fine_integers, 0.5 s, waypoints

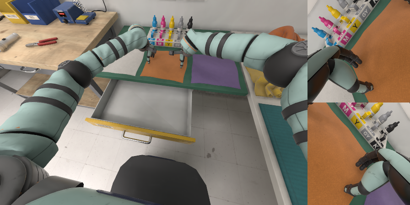R 720 -44 828, 0 0 -100, 100 0 0, 48, tips 13 9 105, 18 70 105, 3 70 106. L 736 143 827, 0 0 -100, -98 17 0, 48, tips 12 -9 105, 18 -69 105, 4 -70 105. Base. Head 10 46. Camera 200 15 1243, 48 12 -87, 17 -98 -4
72014,-4406,82807,22184,22205,-56,4800,1274,935,10453,1762,6960,10543,334,7029,10557,73562,14283,82691,20178,-24057,-48,4794,1235,-889,10464,1809,-6928,10548,366,-6957,10544,0,0,0,1751,8018

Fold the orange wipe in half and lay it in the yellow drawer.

71971,-4415,81164,22185,22206,-41,4839,1275,921,10455,1765,6941,10543,330,7010,10553,73624,14304,80939,20172,-24058,-53,4811,1264,-896,10493,1805,-6903,10548,369,-6941,10539,-14,-3,0,1754,8018
